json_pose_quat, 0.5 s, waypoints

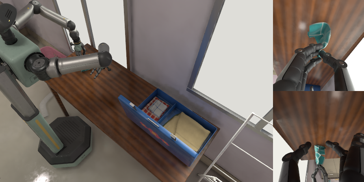R 517 -174 170, -1 31 -95, -100 0 1, 40, tips 0 -30 145, 23 98 133, 0 28 146, -23 99 132. L 528 79 161, 1 -13 -99, 99 15 -1, 0, tips 0 11 144, 23 2 144, 0 -7 147, -23 4 144. Base. Camera -194 -1165 1452, 46 39 -80, 64 -76 0
{"right": {"position": [0.517, -0.174, 0.170], "rotation": [0.108, -0.697, 0.700, 0.113], "gripper": 0.040, "thumb": [0.000, -0.030, 0.145], "index": [0.023, 0.098, 0.133], "middle": [0.000, 0.028, 0.146], "ring": [-0.023, 0.099, 0.132]}, "left": {"position": [0.528, 0.079, 0.161], "rotation": [0.046, 0.649, 0.758, -0.046], "gripper": 0.000, "thumb": [0.000, 0.011, 0.144], "index": [0.023, 0.002, 0.144], "middle": [0.000, -0.007, 0.147], "ring": [-0.023, 0.004, 0.144]}, "base": [0.000, 0.000, 0.000]}

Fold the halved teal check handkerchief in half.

{"right": {"position": [0.517, -0.173, 0.170], "rotation": [0.103, -0.697, 0.701, 0.109], "gripper": 0.041, "index": [0.023, 0.102, 0.129], "ring": [-0.023, 0.103, 0.129]}, "left": {"position": [0.537, 0.087, 0.179], "rotation": [0.076, 0.682, 0.724, -0.076], "thumb": [0.000, 0.001, 0.139], "index": [0.023, 0.003, 0.143], "middle": [0.000, 0.003, 0.144], "ring": [-0.023, 0.005, 0.143]}, "base": [0.001, 0.000, -0.001]}
